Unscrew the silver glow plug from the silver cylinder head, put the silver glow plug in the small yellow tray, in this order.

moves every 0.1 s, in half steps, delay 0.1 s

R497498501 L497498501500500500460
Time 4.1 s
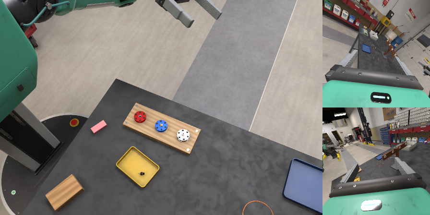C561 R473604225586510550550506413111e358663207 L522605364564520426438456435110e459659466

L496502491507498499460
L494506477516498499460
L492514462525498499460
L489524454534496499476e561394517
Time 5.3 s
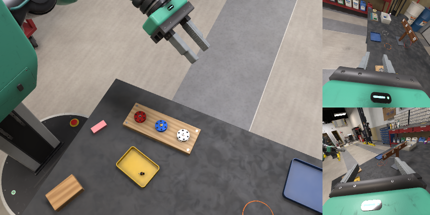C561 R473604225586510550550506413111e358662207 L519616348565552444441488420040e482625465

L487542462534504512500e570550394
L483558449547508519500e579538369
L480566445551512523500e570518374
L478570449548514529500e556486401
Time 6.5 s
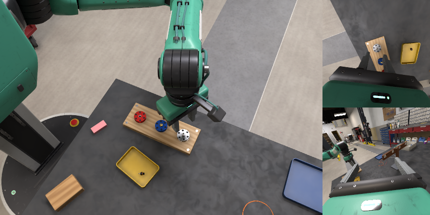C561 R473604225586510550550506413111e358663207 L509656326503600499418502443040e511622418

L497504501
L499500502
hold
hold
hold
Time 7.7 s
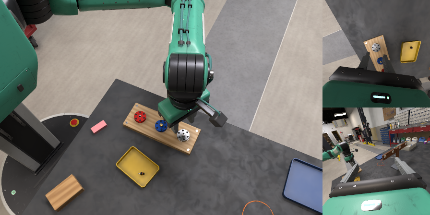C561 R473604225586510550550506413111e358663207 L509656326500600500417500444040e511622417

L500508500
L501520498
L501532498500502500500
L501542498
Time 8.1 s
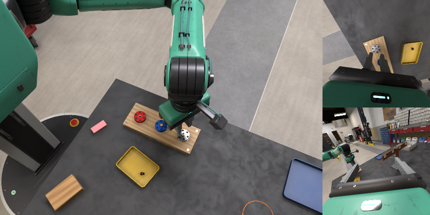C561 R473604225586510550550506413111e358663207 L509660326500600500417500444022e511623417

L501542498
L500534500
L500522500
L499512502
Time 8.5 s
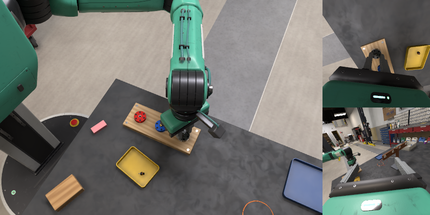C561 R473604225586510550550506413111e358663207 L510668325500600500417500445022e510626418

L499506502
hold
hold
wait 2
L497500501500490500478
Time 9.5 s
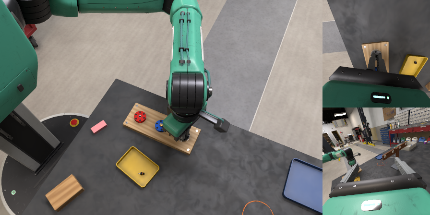C561 R473604225586510550550506413111e358663207 L510670325499600500447500415007e509629417

L497498501500390500500
L499498502501390498500e499508497
L499498502501390498500
L499498502500390500500
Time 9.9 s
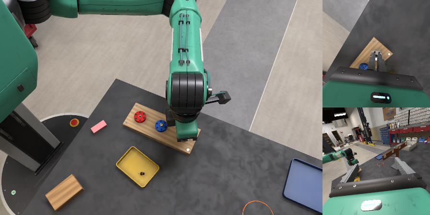C561 R473604225586510550550506413111e358663207 L510670325500600500528500404007e509631417

L499498502500390500500
L499498502500390500500
L499498502500392500500
L497498501500392500500e504488497
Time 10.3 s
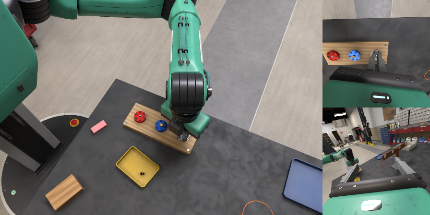C561 R473604225586510550550506413111e358663207 L510670325500600500589500455007e508634416

L497498501500390500500e505480503
L497498501500390500500
L499498502500390500500
L499498502500390500500
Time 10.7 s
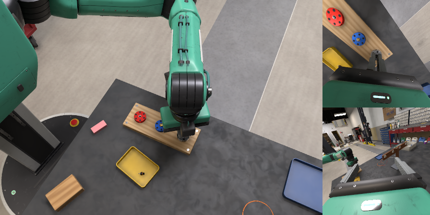C561 R473604225586510550550506413111e358662207 L510670325500600500597500526007e509632417

L497498501500388500500e503492499
L497498501500390500500e505482503
L497498501500390500500
L497498501500392500500
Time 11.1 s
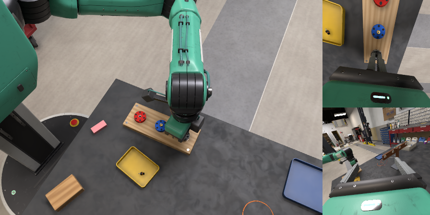C561 R473604225586510550550506413111e358663207 L510670325500600501535499594007e509632416

L497498501498392499500
L497498501498390499500e502492501
L497498501499390502500e504482500
L497498501499390502500
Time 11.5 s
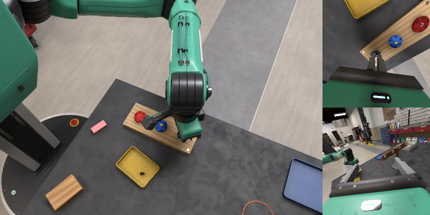C561 R473604225586510550550506413111e358662207 L510669325500600500454500589007e509632417

L497498501500396500500
L497498501500420500500
L497498501500452500500
L497498501500476500500
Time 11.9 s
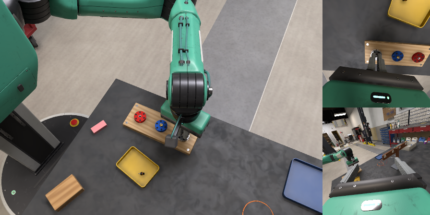C561 R473604225586510550550506413111e358663207 L510669325500600500414500550007e508633416

hold
hold
L497498501498510499513
L497498501498526499500
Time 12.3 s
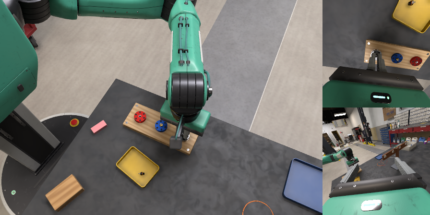C561 R473604225586510550550506413111e358662207 L510669325500600500412500547013e508634416

L499498502500562500500e504488497
L500498500500594500500
L500498500500608500500
L499498502500610500500
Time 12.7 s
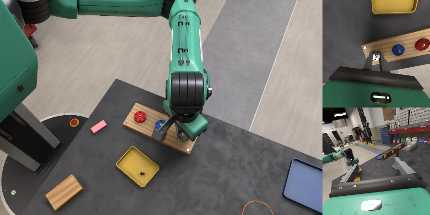C561 R473604225586510550550506413111e358663207 L510669325500600500446500584020e509632417

L499498502500610500500e504484500
L497498501500610500500
L497498501500608500500
L499498502500610500500
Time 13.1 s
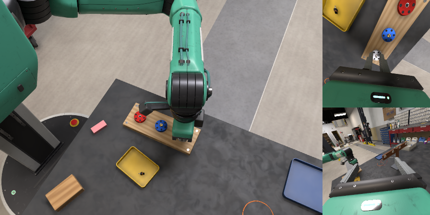C561 R473604225586510550550506413111e358663207 L510669325500600500536500593020e509629417

L499498502500610500500
L499498502500610500500e503486499
L499498502500608500500
L500498500500610500500
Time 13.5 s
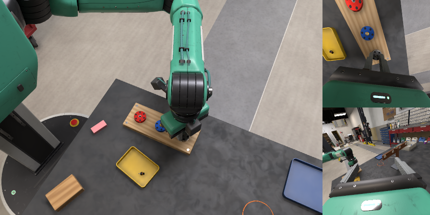C561 R473604225586510550550506413111e358662207 L510669325499600500593500536020e510626418

L498500499498610499500
L497498501498610499500
L499498502501608498500e504488497
L499498502501608498500
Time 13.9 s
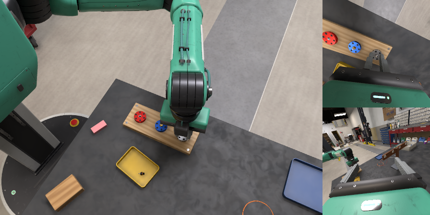C561 R473604225586510550550506413111e358662207 L510670325500600500589500455020e510625418

L497498501500608500500
L497498501500610500500
L500498500500610500500e503488499
L500498500500610500500
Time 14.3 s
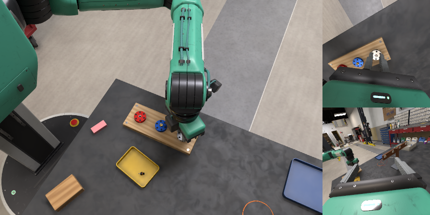C561 R473604225586510550550506413111e358662207 L510670325500600500537500407020e510623418

L499498502498610499500
L497498501498608499500
L497498501500610500500
L497498501500606500500
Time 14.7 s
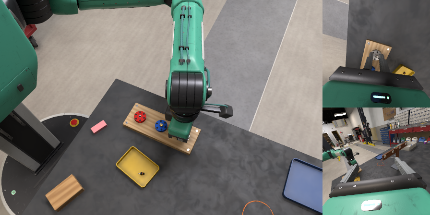C561 R473604225586510550550506413111e358662207 L510669325500600500447500415020e511621418

L499498502500580500500e503488499
L499498502500548500500
L499498502500524500500
hold
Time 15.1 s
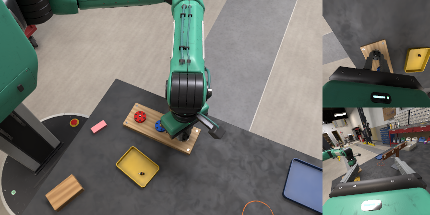C561 R473604225586510550550506413111e358663207 L510669325500600500417500445020e511620418

hold
L499498502500490500480
L499498502500474500500
L498498499500440500500
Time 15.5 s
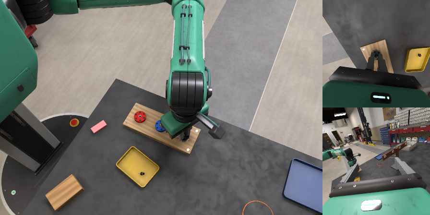C561 R473604225586510550550506413111e358663207 L510669325500600500420500440008e511620418

L498498499500408500500
L498498499498392499500
L498500499500390500500
L498498499500390500500
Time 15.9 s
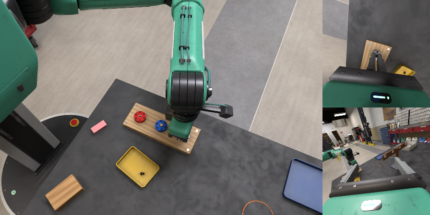C561 R473604225586510550550506413111e358663207 L510669325500600500486500401007e511622418

L498498499500390500500e500506496
L498500499500392500500
L497500501500392500500
L497500501500390500500
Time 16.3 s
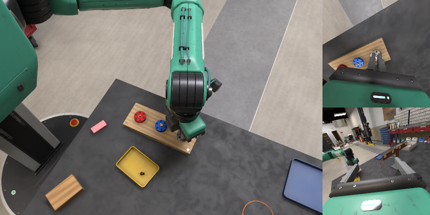C561 R473604225586510550550506413111e358662207 L510669325500600500564500423007e510624418

L498500499500390500500e500506496
L498500499500390500500
L498500499500390500500
L498500499498390499500
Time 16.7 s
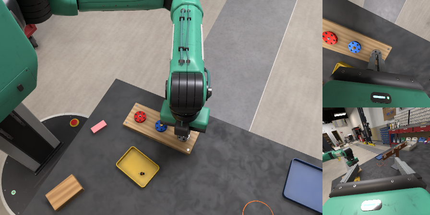C561 R473604225586510550550506413111e358662207 L510669325500600501600500496007e510625417

L498500499498390499500e499508497
L498500499497392501500
L497500501499392502500
L497500501499390502500
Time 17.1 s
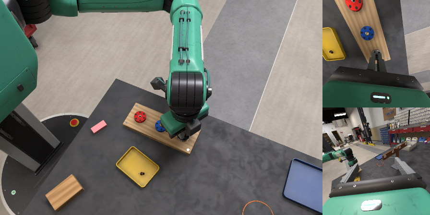C561 R473604225586510550550506413111e358663207 L510669325500600500577500563007e510627418

L497500501500390500500
L498500499500390500500e499508497
L498500499498390499500
L497500501498392499500
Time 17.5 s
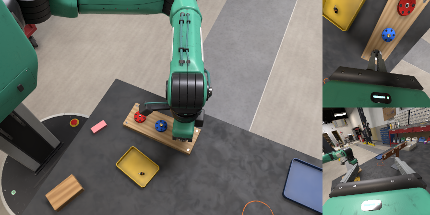C561 R473604225586510550550506413111e358662207 L510669325500600501505499600007e509629417

L497500501500390500500
L497500501499390502500
L497500501498394499500e497510496
L497500501500420500500
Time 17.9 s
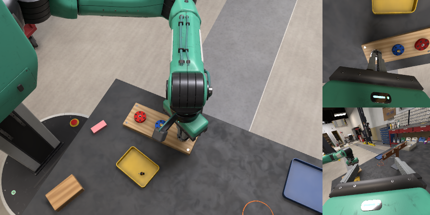C561 R473604225586510550550506413111e358662207 L510669325500600500423500564007e509632417

L497500501500450500500
L497500501500476500500
hold
hold
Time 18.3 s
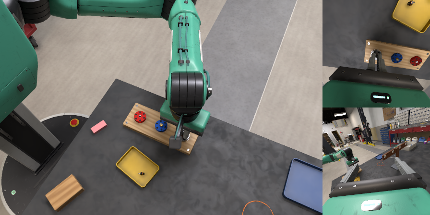C561 R473604225586510550550506413111e358662207 L510669325500600500410500544007e508633416

L497500501500510500513
L497500501500526500500
L499498502500560500500
L499498502500592500500
